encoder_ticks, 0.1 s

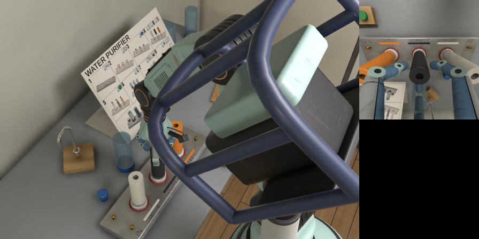R joints 14 18 122 3 35 -76, 384 -94 162, 0 1 -100, 50 87 1, 52, tips 0 -34 146, 30 17 146, -29 17 146. Torso joints 302. Base. Camera -69 547 1189, 34 -57 -75, -86 -50 0
2204,2252,3434,2084,2444,1181,52,0,-34,146,30,17,146,-29,17,146,302,0,0,2048

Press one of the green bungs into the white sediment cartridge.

2207,2219,3425,2081,2486,1185,52,0,-34,146,30,17,146,-29,17,146,302,0,0,2048
